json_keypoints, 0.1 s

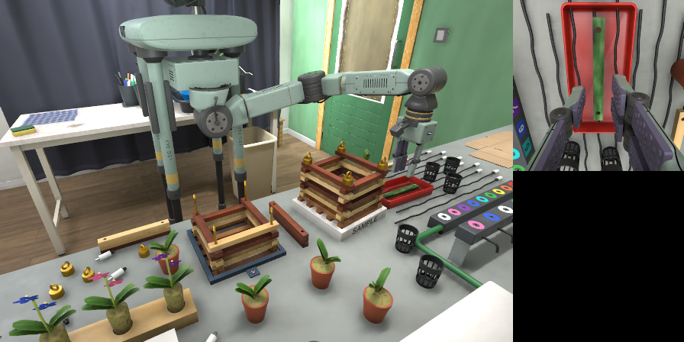R 646 428 93, 0 0 -100, -100 5 0, 28. Base. Camera 1097 -297 471, -79 41 -46, 47 88 -1
{"arm": {"points": [645.7, 427.8, 212.7, 669.9, 426.8, 92.7, 621.7, 429.3, 92.7]}, "base": [0.0, 0.0, 0.000]}

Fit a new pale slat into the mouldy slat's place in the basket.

{"arm": {"points": [641.8, 431.6, 261.4, 665.7, 430.4, 141.4, 617.6, 432.9, 141.4]}}
